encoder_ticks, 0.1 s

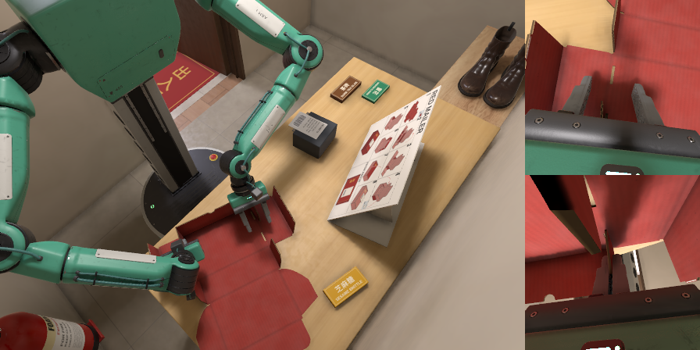R joints 65 39 -100 79 113 -84 53, 465 -220 46, -65 23 -73, -34 -94 0, 2. L joints 60 21 -99 96 25 -62 76, 582 -14 51, 53 -18 -83, -32 -95 0, 56. Torso joints 761. Base. Camera 918 -222 994, -41 30 -86, 69 72 -8
2782,2492,911,2946,3330,1089,2655,2,2734,2282,920,3135,2328,1340,2910,56,761,0,0,2048

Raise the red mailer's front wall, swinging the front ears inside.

2782,2491,908,2948,3324,1093,2659,0,2713,2274,917,3107,2309,1359,2911,56,761,0,0,2048
